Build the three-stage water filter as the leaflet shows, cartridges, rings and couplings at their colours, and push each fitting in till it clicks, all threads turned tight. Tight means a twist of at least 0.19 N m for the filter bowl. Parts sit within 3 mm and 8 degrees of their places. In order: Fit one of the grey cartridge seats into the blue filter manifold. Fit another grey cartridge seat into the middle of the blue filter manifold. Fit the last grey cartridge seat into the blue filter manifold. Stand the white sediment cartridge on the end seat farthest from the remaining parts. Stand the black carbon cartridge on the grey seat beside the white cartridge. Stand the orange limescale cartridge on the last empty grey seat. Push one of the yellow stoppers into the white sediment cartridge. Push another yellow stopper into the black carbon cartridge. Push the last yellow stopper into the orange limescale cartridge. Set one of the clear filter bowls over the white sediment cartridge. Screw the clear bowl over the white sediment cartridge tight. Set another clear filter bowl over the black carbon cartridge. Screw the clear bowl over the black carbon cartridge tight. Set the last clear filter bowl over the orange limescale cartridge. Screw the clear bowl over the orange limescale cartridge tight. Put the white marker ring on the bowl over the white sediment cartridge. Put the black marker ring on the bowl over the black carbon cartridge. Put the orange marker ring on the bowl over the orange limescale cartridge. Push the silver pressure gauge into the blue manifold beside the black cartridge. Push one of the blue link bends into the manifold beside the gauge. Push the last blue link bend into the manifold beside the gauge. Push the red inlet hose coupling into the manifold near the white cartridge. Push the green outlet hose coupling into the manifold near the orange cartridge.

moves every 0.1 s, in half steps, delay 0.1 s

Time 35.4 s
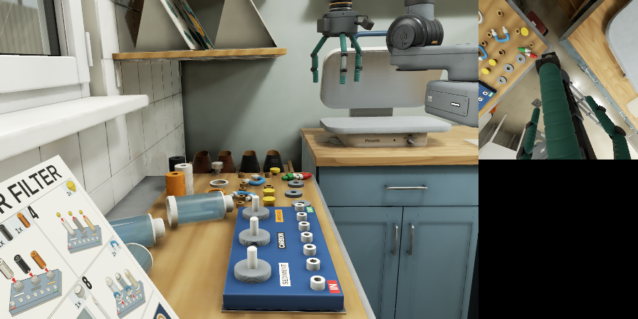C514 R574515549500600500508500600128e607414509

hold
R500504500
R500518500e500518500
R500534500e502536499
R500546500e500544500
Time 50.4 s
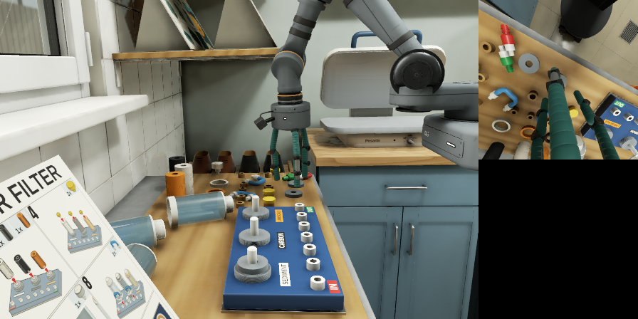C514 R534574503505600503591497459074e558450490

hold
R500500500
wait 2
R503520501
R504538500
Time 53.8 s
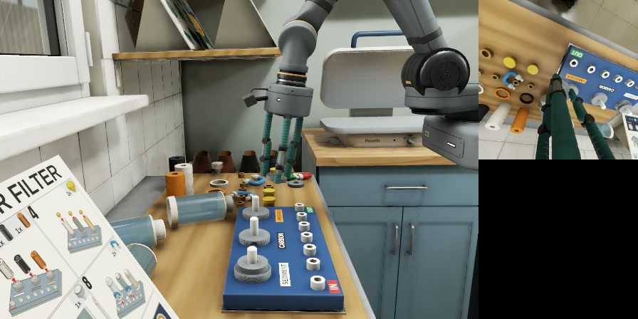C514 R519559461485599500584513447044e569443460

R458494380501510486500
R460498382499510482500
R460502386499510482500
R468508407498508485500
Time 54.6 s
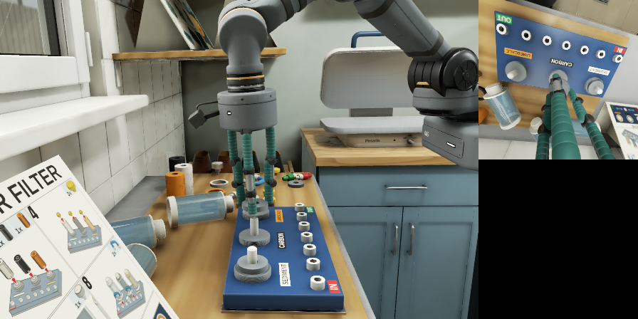C514 R505561420505600503578498437044e551462437

R501508502
R500504500500500500500
hold
hold
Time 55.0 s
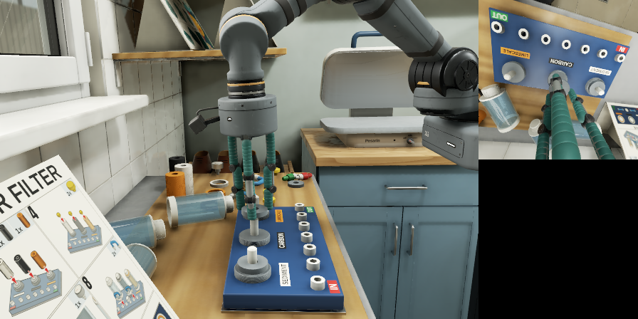C514 R505562420504600502578498437044e551462437

hold
R498502501
R498508501502500499500
R498510501
R500512500
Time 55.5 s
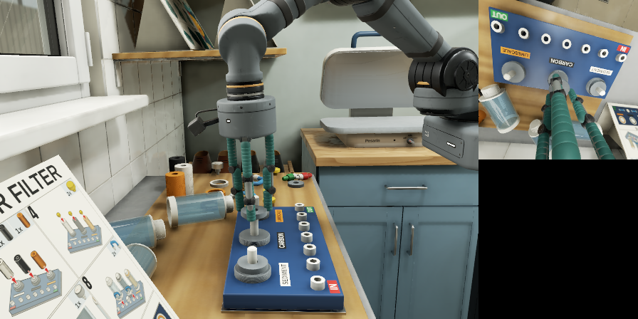C514 R505563420505600503578498437044e550464436

R500512500
R500512500
R500510500
R500510500
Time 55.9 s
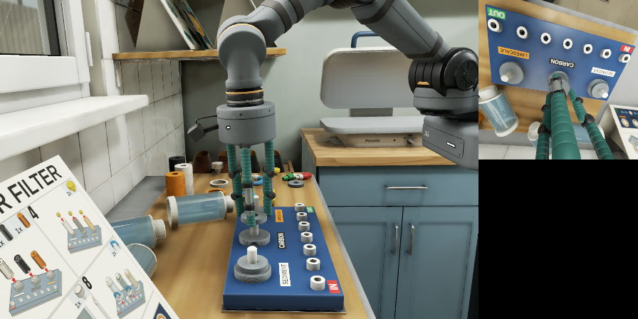C514 R505566420505600503578498437044e550464436

R500510500
R500512500
R500512500
R500512500
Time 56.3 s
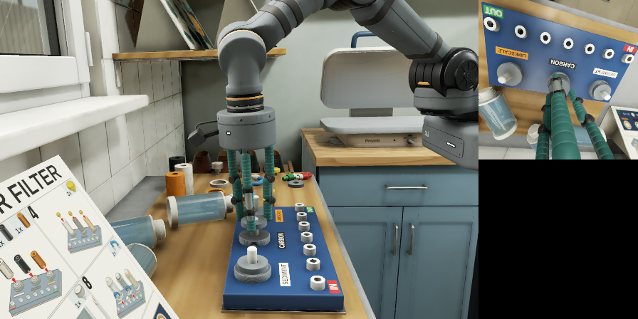C514 R505568420505600503578498437044e549466436

R500510500
R500510500
R500510500
R500512500
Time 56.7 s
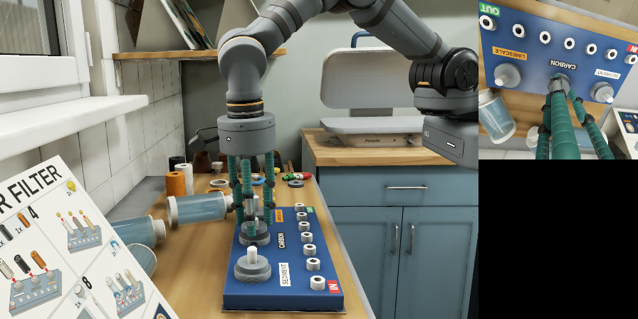C514 R505571420505600503578498437044e549466435

R500512500
R500510500
R500510500
R501508502
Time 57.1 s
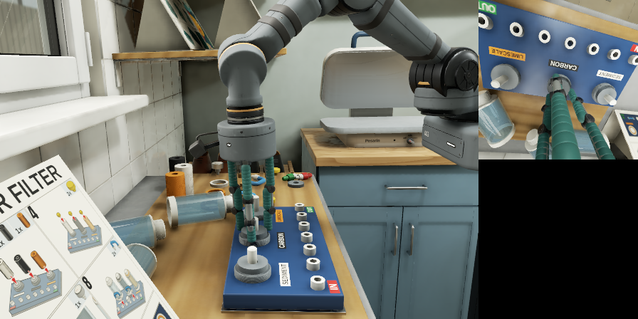C514 R505573420505600503578498437044e548468435

R500500500
hold
hold
hold
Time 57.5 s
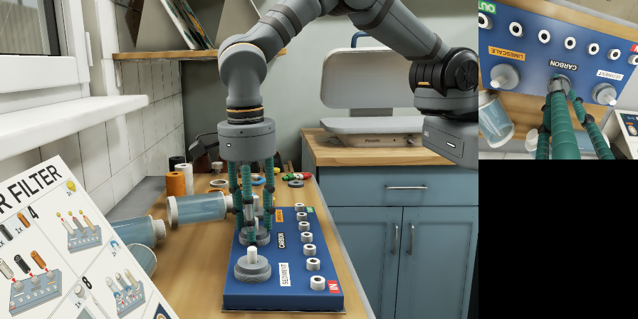C514 R505573420505600503578498437044e548468435

hold
hold
R500500500500500500524
hold
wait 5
